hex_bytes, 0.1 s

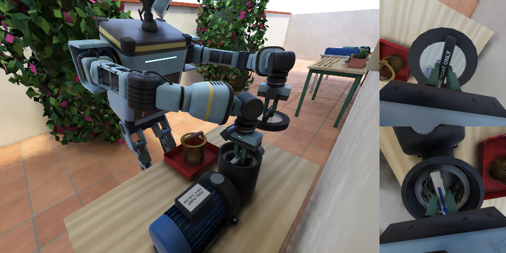R 173 416 476, 1 100 0, -71 0 71, 16. L 327 321 648, 0 100 0, 81 0 -58, 17. Base. Camera 592, -1 50 86, 100 3 0

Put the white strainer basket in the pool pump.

800800800800800800EA7800800800800800800FFB800800800
